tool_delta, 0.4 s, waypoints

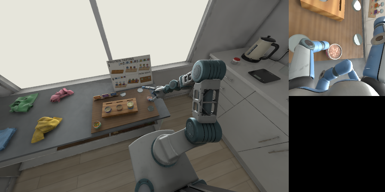R 66 694 537, -60 77 23, 37 1 93, 63, tips 0 -41 157, 116 0 144, 0 41 158, 23 0 98. Base. Camera 765, 0 79 61, 100 0 0

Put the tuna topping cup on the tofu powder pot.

R489500533500500500501t500499500i500500500m500500500r500500500 B500500500
